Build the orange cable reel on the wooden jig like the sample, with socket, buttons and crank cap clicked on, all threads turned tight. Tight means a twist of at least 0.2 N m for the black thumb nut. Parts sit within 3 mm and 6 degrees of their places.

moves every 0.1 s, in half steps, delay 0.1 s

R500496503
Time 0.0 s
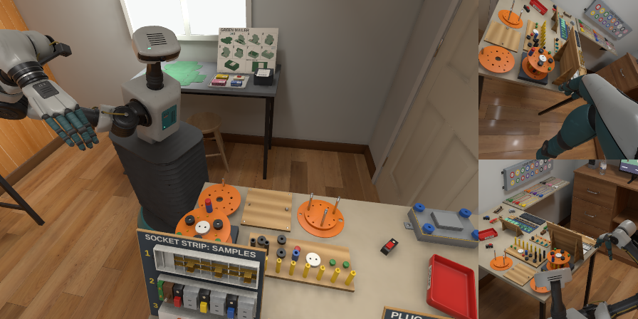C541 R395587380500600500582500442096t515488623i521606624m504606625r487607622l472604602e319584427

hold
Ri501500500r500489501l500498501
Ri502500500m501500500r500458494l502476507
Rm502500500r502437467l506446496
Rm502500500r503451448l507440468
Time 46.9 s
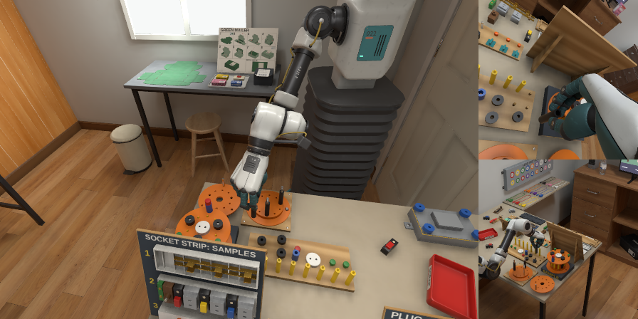C541 R506627360499600499449499414006t515536624i524558625m506557625r490542556l478542551e530621450

R520480605502518499500
R520492603502518499500
R517504592502518499500
R513520563
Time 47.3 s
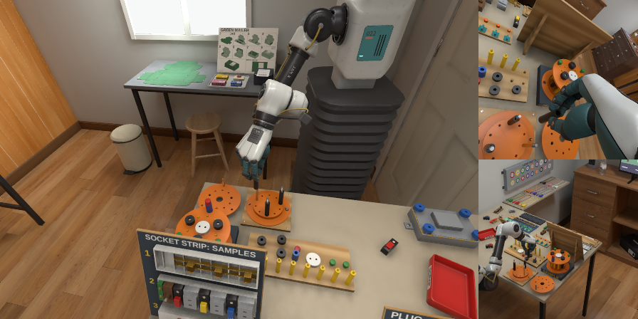C541 R509624381500600499438499421006t515536624i524558625m506557625r490542556l478542551e522622469

R507530532
R504522509
hold
hold
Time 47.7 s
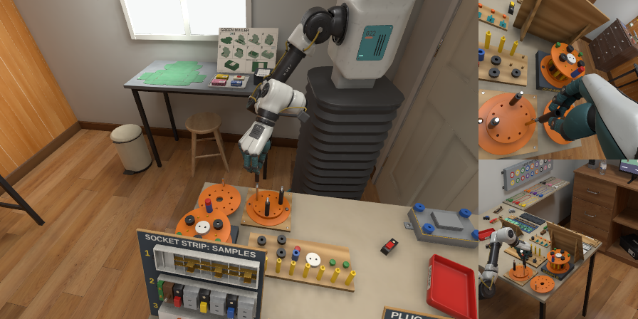C541 R510629388500600500436500423006t515536624i524558625m506557625r490542556l478542551e520622476

hold
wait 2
R502498499
R503498498
R503498498
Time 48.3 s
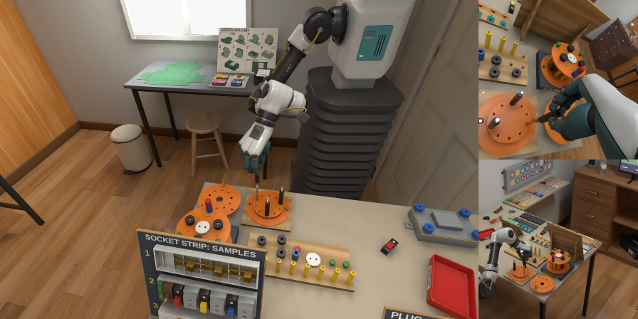C541 R510629388500600500436500423006t515536624i524558625m506557625r490542556l478542551e520622476

hold
hold
R503500498
R505504496
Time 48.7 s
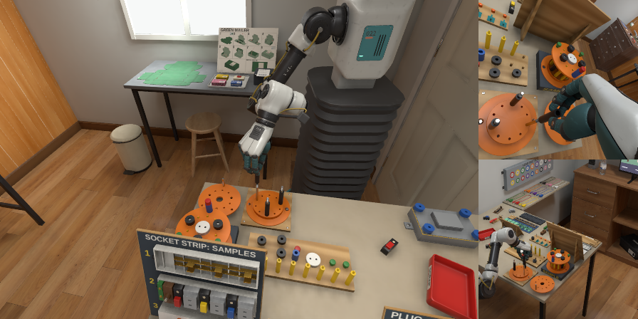C541 R510629387500600500436500423006t515536624i524558625m506557625r490542556l478542551e521622475

R505504496
R503504498
R503506500
R503508500
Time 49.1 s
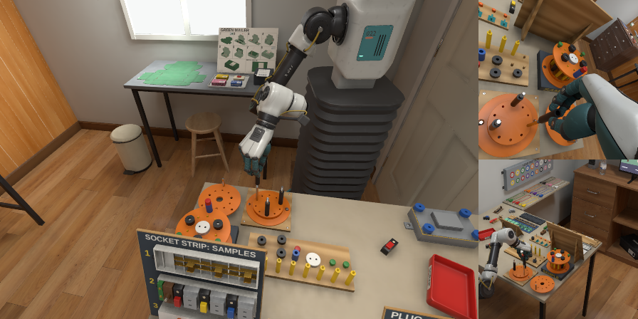C541 R510631387500600500436500423006t515536624i524558625m506557625r490542556l478542551e522623476

R503508500
R503506500
hold
hold
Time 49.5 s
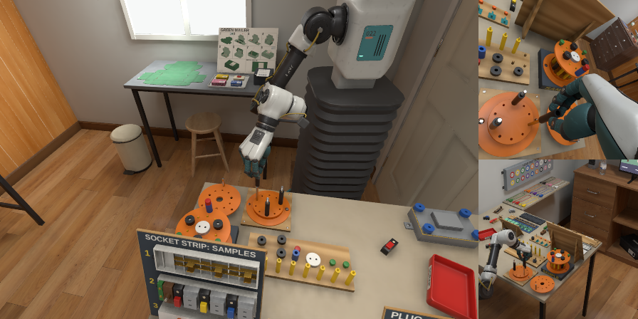C541 R510633387500600500436500423006t515536624i524558625m506557625r490542556l478542551e523624476

hold
R503520500
R503546500
R503564500
R503566500
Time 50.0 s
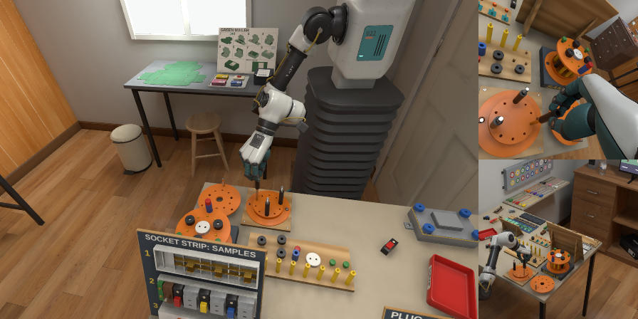C541 R510640387500600500436500423006t515536624i524558625m506557625r490542556l478542551e527626480

R503558500
R503542500
R502522499
hold
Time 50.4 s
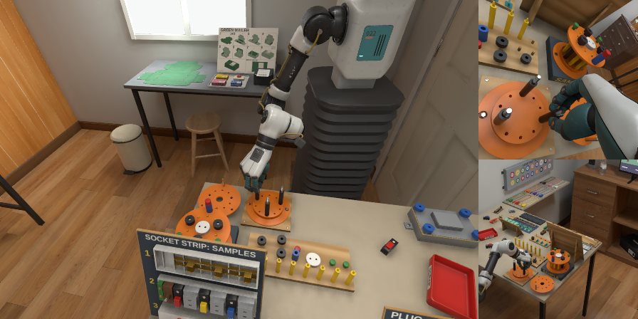C541 R510651387500600500436500423006t515536624i524558625m506557625r490542556l478542551e532628482

hold
hold
Rt500504499i499497499m500499500
R503494500t500501500i500499500m500499500
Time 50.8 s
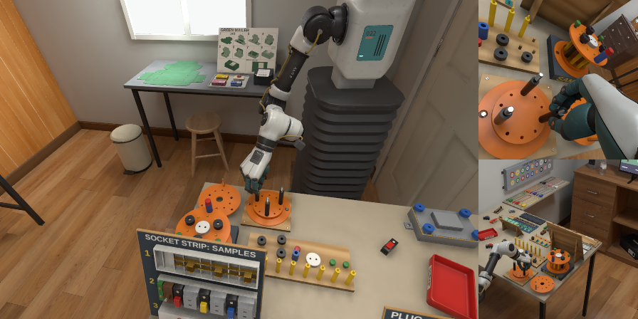C541 R510651387500600500436500423006t514536624i524557625m506557625r490542556l478542551e532628482

Rt500498500i500502500m500502500
Rt500496500i500504500m500504500
Ri500504500
Rm500503500r500500501l500500501
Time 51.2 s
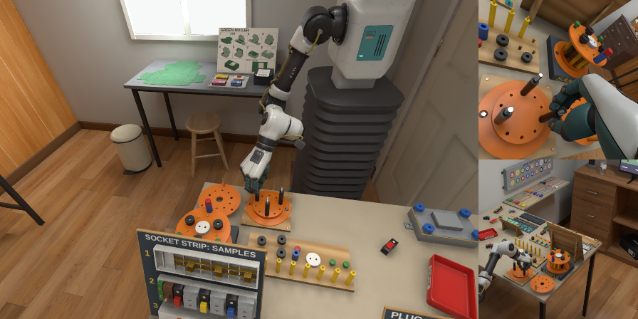C541 R510651387500600500436500423012t514533624i524560625m506560625r490542556l478542551e532628482

Rt501499500r500500503l500499504
R502492499t501499500m500501500r500499503l500499503
R502474499r500499506l501498505
R502452493l500500503
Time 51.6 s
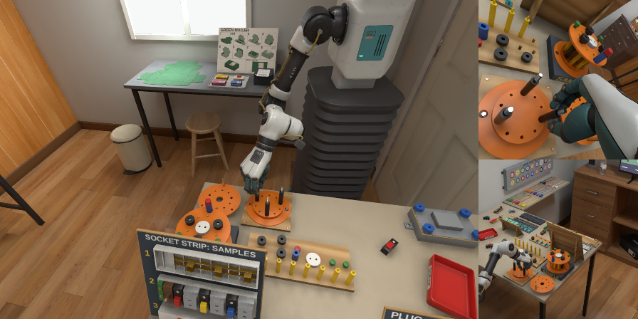C541 R510650387500600500436500423016t515531624i524562625m506562625r490541559l478541554e531628482

R502438476500498500500l500500503
R502436456501492502500r500500502l501500502
R502450430501480502500r500500502l501500501
R502468410500470500500r500500502l501500501
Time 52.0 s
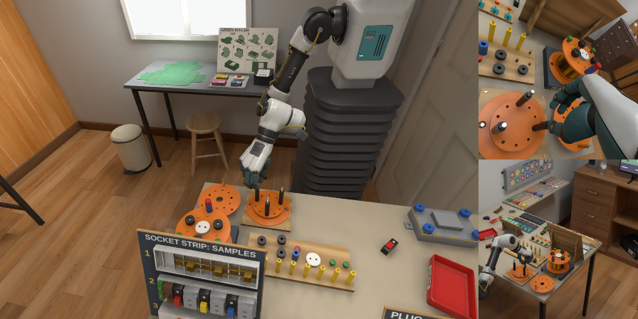C541 R510638381500600500439500420016t515531624i524562625m506562625r490541564l478540558e530627469

R504484399500466500500r500500502
R503494398498466501500l500499501
R503504395498466501500
R501512396497468500500
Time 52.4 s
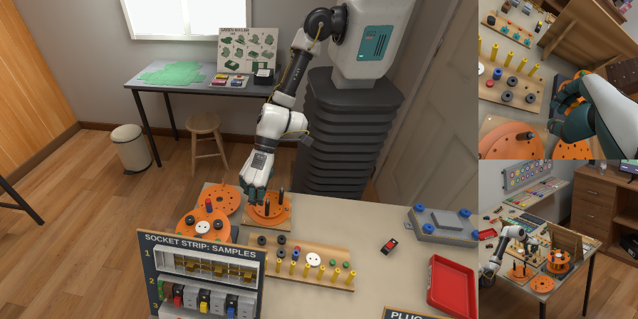C541 R510636359500600501461500408016t515531624i524562625m506562625r490541566l478539559e535623449

R503520398497468500500
R503526405498468501500
R503528415498468501500
R504528432498474501500
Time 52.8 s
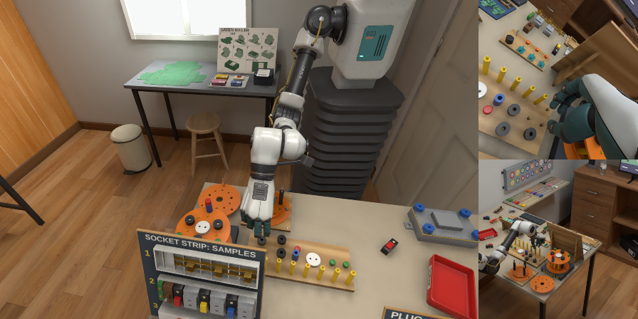C541 R511641338500600501484501401016t515531624i524562625m506562625r490541566l478539559e539614432

R501530454498486501500
R502528476
R503516490
R503502500497500500500
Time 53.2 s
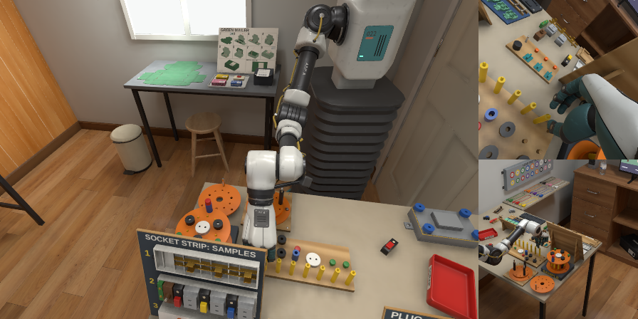C541 R511647329500600501493501400016t515531624i524562625m506562625r490541566l478539559e541609426

hold
R500498503498500501500
R501498502
hold
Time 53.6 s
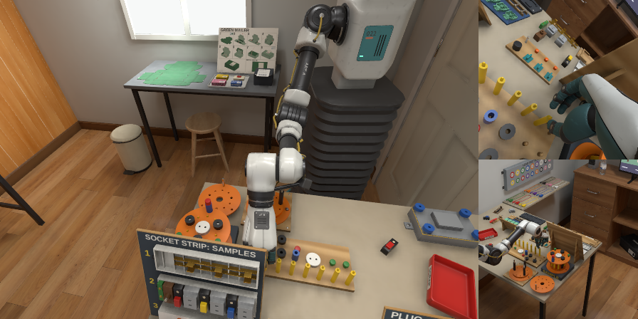C541 R511647328500600499493499400016t515531624i524562625m506562625r490541566l478539559e541610426

hold
hold
R501494504
hold
hold
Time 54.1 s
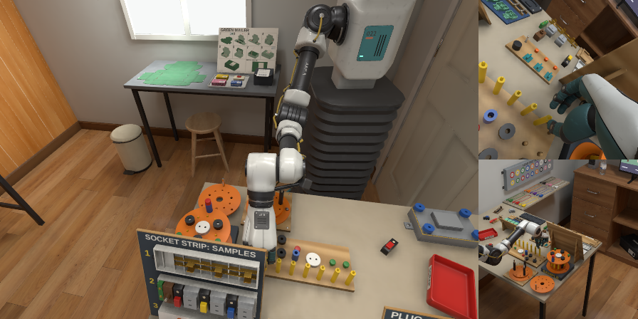C541 R511647329500600499493499400016t515531624i524562625m506562625r490541566l478539559e541610427

hold
R502508503502500499500t500498500i499502500m501502500
R504520505
R502524503
R502524503m500501500
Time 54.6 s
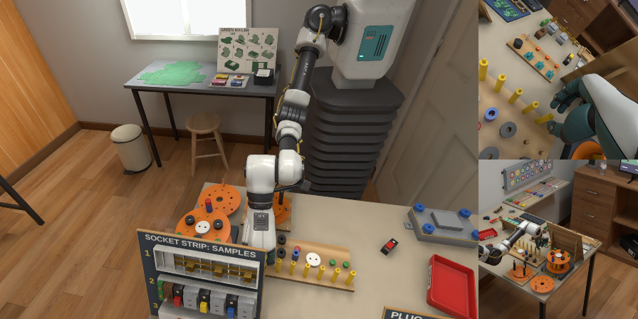C541 R511650329500600500493500400020t515529624i523564625m507564625r490541566l478539559e541610427

R501516502
R501510502
hold
R504498502
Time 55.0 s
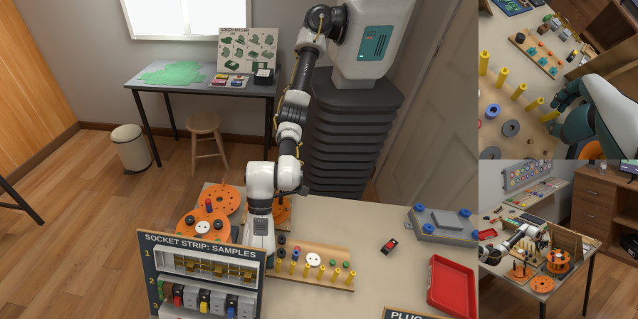C541 R511654329500600500493500400020t515529624i523564625m507565626r490541566l478539559e541611427

hold
hold
Rt500505500i500495500m500494500
R501498502
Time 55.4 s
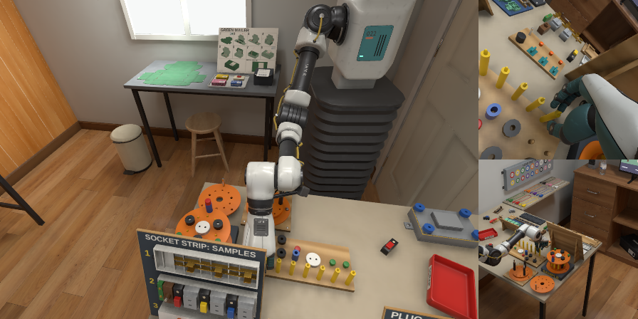C541 R511654329500600500493500400018t515530624i523563626m507563626r490541566l478539559e541611427

Rt500505500i500495500m500494500
Rt500504500i500494500m500494500
Rt500504500i500495500m500494500
Rt500502500i500494500m500494500
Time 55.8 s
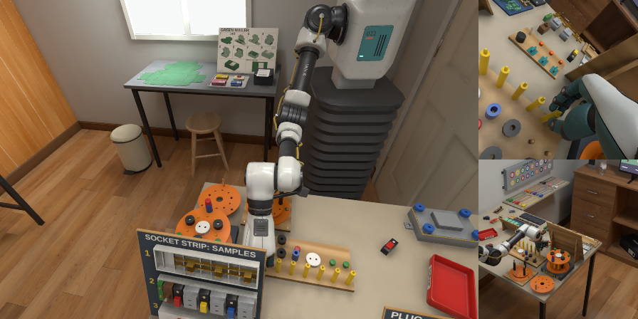C541 R511655329500600500493500400006t515535625i523556626m507556626r490541566l478539559e541611427

Rt500503499i500498499m500498499
Rt501508497i499497498m499497497r500500498l501500499
Rt501511496i499497498m499497497r500500497l501500497
Rt501510497r500500497
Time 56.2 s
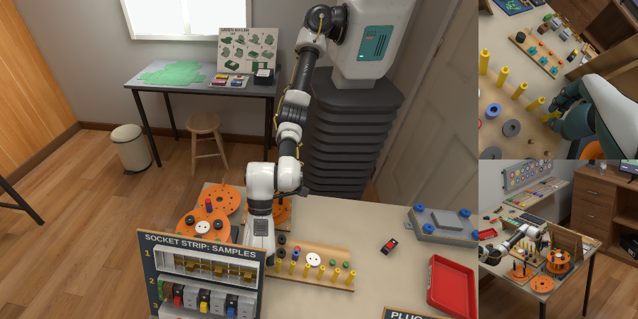C541 R511655329500600500493500400004t515536624i524556625m506554625r490541564l479539558e541611427

Ri499495499r500500497l501501497
Rt500505499i499496499r500500497
R502492503m500498499r500500497l500500498
R502478503r500501497l500500498
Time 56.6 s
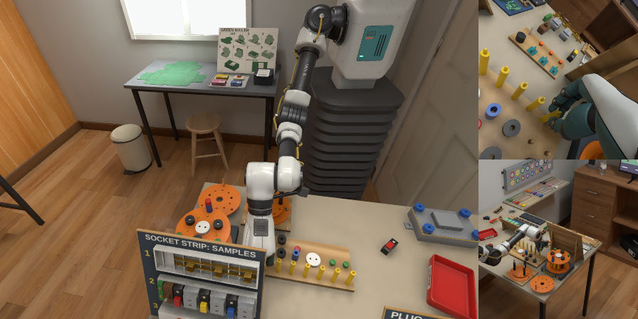C541 R511655329500600500493500400004t515536624i523556626m506554625r490540561l479540555e541611427

R504460505500498500500t501506498l500501498
R507446520500494500500
R513440540500488500500
R518446564500478500500
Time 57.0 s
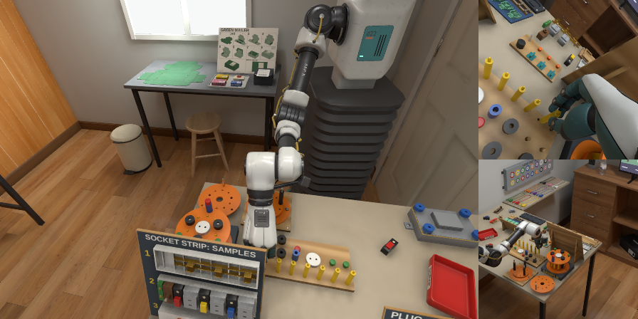C541 R512645333500600500497500400004t515536624i523556626m506554625r490541559l479541553e539613431

R524456582500468500500t501507498i499495498r500501499
R529468594502462499500t501508498m500497499l500500499
R531480597502462499500t501509497r500501498
R531494600502462499500i499495498l500501499
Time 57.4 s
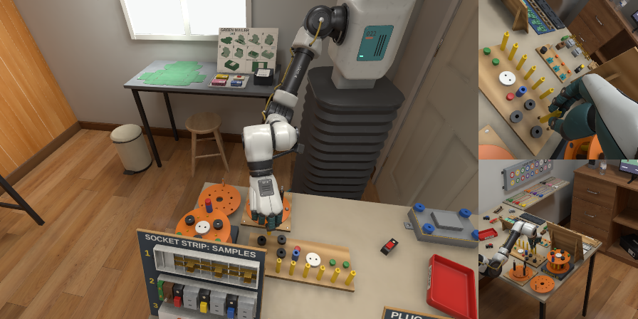C541 R517638352500600500522500402004t515536624i523556626m506554625r490542558l478541552e529618447

R531508600502464499500l500501499
R529518588502466499500t501508498i499494498
R524526572502472499500
R517534545502482499500
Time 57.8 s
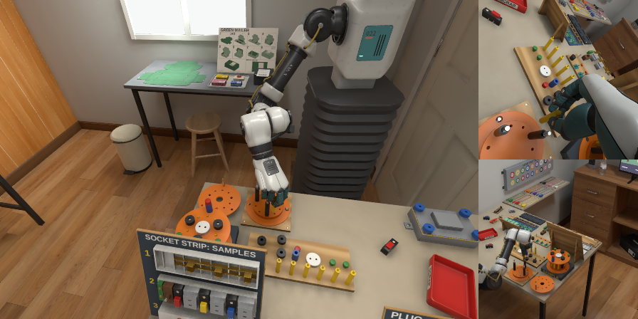C541 R522642370499600500545500410004t515537624i524556626m506554625r490542557l478542551e517618466

R509538521t501507498i499495498
R505526506t501506498m500498499
Rr500500501l501499501
Ri499496499
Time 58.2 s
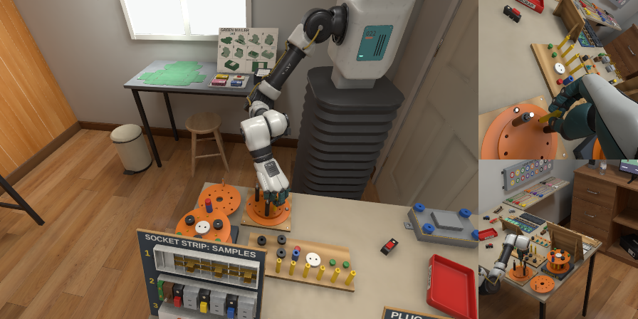C541 R523648373500600500548501412004t515536624i524555625m506554625r490542557l478542551e517619469

hold
hold
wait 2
R502498499
hold
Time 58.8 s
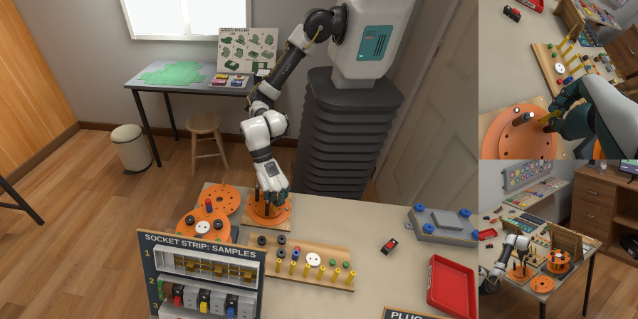C541 R523648373500600500547501412004t515536624i524556626m506555625r490542558l479541552e517619469

hold
hold
R506498498
R508502497
R505504496
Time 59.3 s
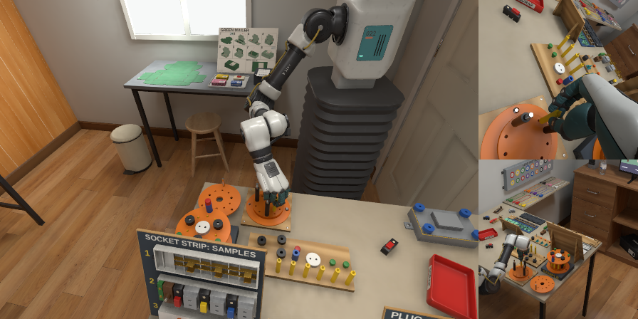C541 R523648372500600500547500412004t515536624i524556626m506555625r490542558l479541552e518619469

R502504499
R501506502
R501508502
R500508503
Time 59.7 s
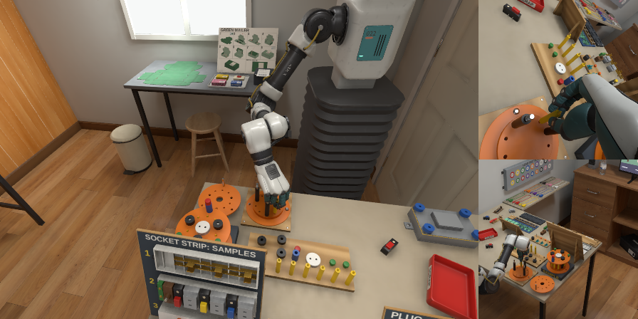C541 R523650372500600501547501412004t515537624i524556626m506554625r490542558l479541552e519620469

R498508504
Ri499495498m500499500r500500501l500500501
hold
hold
